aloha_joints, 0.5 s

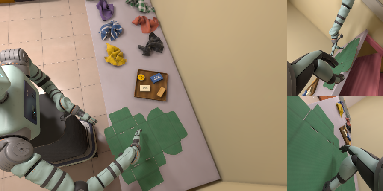R joints 47 53 -52 74 105 -47 -49, 576 -256 40, 30 -7 -95, 35 94 4, 81, tips 12 -31 89, 18 110 89, 3 110 91. L joints 3 12 -56 123 -6 -57 45, 315 -74 72, 41 -32 -85, -69 50 -52, 31, tips 13 -17 104, 18 -60 105, 4 -61 105. Torso joints 320. Base. Camera 446 -418 1180, 19 37 -91, 96 -25 10
[0.049, 0.212, -0.977, 2.146, -0.113, -1.004, 0.783, 0.38, 0.013, -0.017, 0.104, 0.018, -0.060, 0.105, 0.004, -0.061, 0.105, 0.825, 0.917, -0.903, 1.287, 1.834, -0.829, -0.862, 1.00, 0.012, -0.031, 0.089, 0.018, 0.110, 0.089, 0.003, 0.110, 0.091, 0.320, 0.000, 0.000, 0.000]

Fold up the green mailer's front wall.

[0.094, 0.113, -1.062, 2.015, -0.239, -0.887, 0.784, 0.45, 0.013, -0.015, 0.105, 0.018, -0.064, 0.105, 0.004, -0.063, 0.105, 0.855, 0.832, -0.817, 1.022, 2.046, -1.018, -1.234, 1.00, 0.012, -0.031, 0.089, 0.018, 0.110, 0.089, 0.003, 0.110, 0.091, 0.320, 0.000, 0.000, 0.000]
